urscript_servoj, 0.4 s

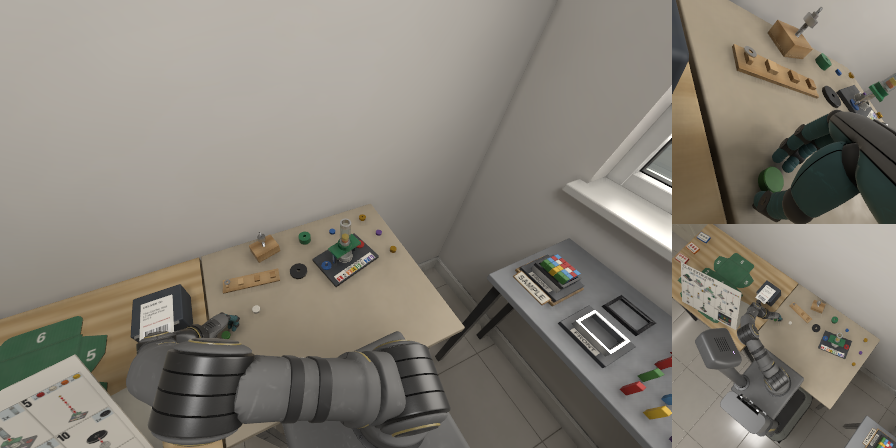R joints -76 57 -25 91 -19 53 128, 382 285 14, 4 -1 -100, 57 -82 3, 30, tips 13 18 105, 18 61 105, 4 61 106. Torso joints 578. Base. Camera 12 128 749, 62 -27 -74, -40 -92 0
servoj([-1.3225, 0.9917, -0.4410, 1.5803, -0.3254, 0.9195, 2.2302])
rq_move(159)
set_thumb([0.013, 0.018, 0.105])
set_index([0.018, 0.061, 0.105])
set_middle([0.004, 0.061, 0.106])
set_torso([0.578])
set_base([0.000, 0.000, 0.0000])

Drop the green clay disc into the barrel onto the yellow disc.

servoj([-1.3227, 0.9916, -0.4410, 1.5813, -0.3258, 0.9179, 2.2304])
rq_move(197)
set_thumb([0.013, 0.024, 0.105])
set_index([0.018, 0.054, 0.105])
set_middle([0.004, 0.054, 0.106])
